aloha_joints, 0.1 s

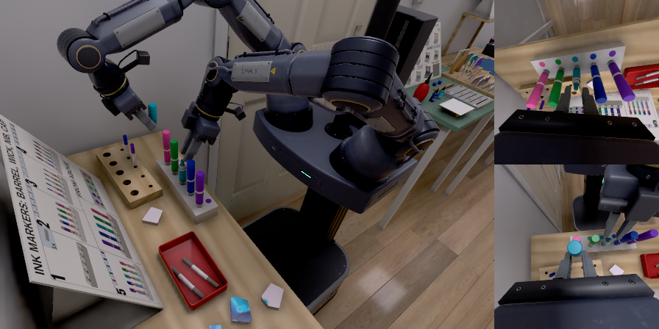R joints -8 52 -14 59 -7 100 6, 508 -222 191, -50 2 -86, 6 100 -1, 19. L joints -14 61 44 96 -82 61 78, 456 -123 136, 37 -11 -92, 31 95 1, 21. Torso joints 530. Base. Camera 760 401 631, -54 -54 -65, -77 62 12
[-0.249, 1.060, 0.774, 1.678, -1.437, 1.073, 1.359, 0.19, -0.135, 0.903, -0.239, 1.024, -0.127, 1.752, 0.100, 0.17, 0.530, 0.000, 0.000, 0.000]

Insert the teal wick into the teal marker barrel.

[-0.324, 0.997, 0.697, 1.892, -1.717, 1.077, 1.781, 0.19, -0.221, 0.915, -0.212, 1.079, -0.076, 1.744, 0.208, 0.00, 0.531, 0.000, 0.000, 0.000]
